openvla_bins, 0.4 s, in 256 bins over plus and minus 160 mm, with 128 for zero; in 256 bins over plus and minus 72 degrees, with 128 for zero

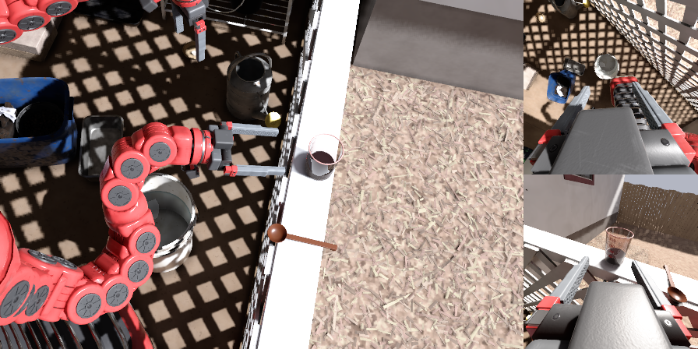R 27 -46 1083, 94 4 33, 13 87 -48, 80. L -159 -293 1196, -8 44 90, 56 76 -33, 80. Camera 2230, 8 -44 -90

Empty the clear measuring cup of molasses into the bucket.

130 133 124 130 128 129 255 128 128 128 128 128 128 255
